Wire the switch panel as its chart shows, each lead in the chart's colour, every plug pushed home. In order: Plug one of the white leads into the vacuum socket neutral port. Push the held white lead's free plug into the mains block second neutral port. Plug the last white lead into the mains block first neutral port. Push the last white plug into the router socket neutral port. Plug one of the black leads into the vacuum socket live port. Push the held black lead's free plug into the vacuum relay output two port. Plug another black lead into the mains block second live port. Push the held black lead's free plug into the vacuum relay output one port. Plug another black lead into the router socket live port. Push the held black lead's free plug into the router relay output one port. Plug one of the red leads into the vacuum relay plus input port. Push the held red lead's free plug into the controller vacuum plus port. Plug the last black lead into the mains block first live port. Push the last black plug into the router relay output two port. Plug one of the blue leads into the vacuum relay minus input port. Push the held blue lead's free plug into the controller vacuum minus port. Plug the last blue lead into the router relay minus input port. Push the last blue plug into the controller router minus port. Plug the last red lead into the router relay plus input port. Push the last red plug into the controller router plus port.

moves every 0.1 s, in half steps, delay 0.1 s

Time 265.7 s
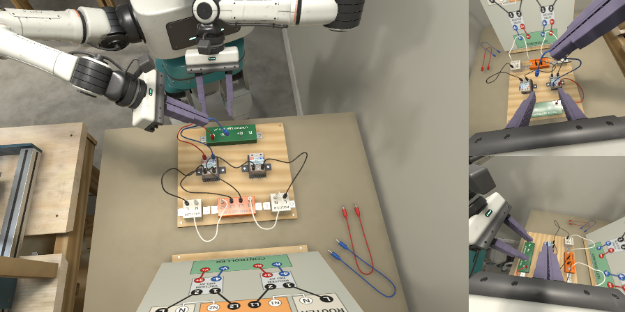C565 R480659347571571505507500400002e364606374 L487676362504584445400500493059e560617395

hold
hold
hold
hold
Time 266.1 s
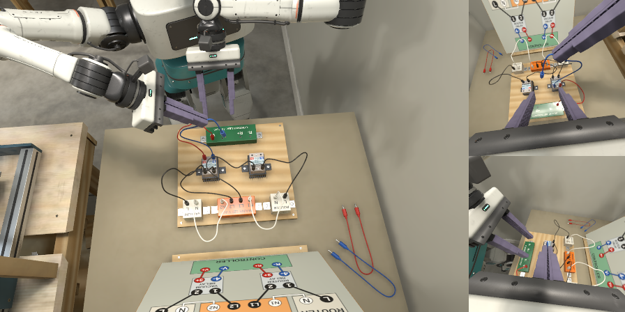C565 R480659346571571505507500400002e364606374 L487676362504584446400500492061e560617395

hold
hold
hold
hold
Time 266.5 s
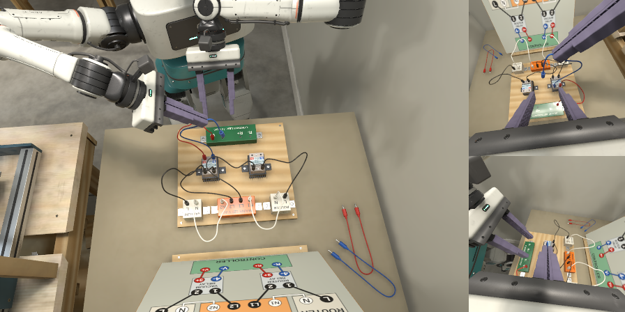C565 R480659346571571505507500400002e364606374 L487676362504584446400500492061e560617395

L506502476505512488474
L513506454510524478468
L512508444510524478500
L508508445507518483500
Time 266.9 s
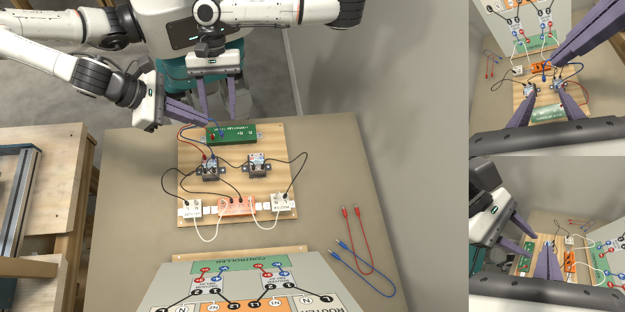C565 R480659347571571505507500400002e364606374 L489676358507585448400509501061e559618395

L502508451503510492500
L499506459500504497469
L499504477
L499502493
